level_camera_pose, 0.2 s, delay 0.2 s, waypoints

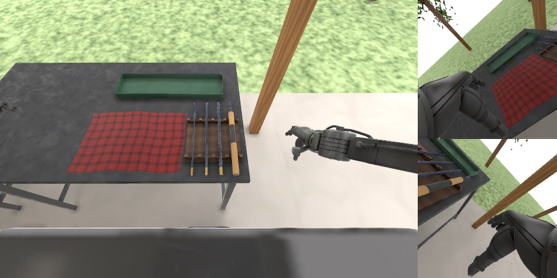R 296 553 305, 0 100 0, -1 0 100, 81, tips 13 -10 103, 18 89 104, 3 90 105, -11 90 102, -24 88 86. L -457 325 228, 7 100 0, 1 -1 -100, 61, tips 13 11 103, 13 -89 104, 5 -37 63, -9 -33 56, -18 -33 50. Base. Head 0 59. Camera 664, 0 86 51, 100 0 0
R574638326500600500499500600081t500500500i500500500m500500500r500500500l500500500 L386581307507600500501499400061t500500500i500500500m500500500r500500500l500500500 B500500500 E500500

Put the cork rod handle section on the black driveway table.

L392610313540592499497501400061i501500500r501500499 E502500
